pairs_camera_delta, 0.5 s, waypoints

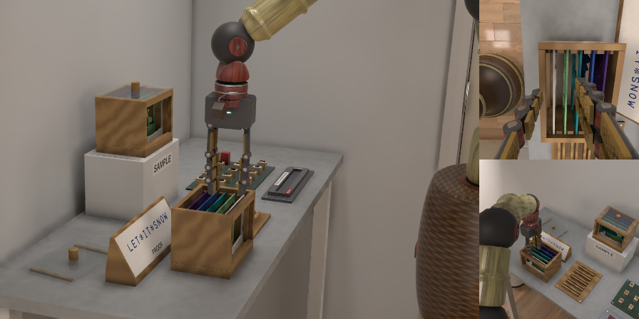R -23 47 1560, -4 96 29, -97 -10 21, 44. Base. Camera 663, 3 -96 -28

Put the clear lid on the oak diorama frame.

position x=-86 y=-14 z=-3 rotation rx=+1.3 ry=-29.2 rz=-8.9
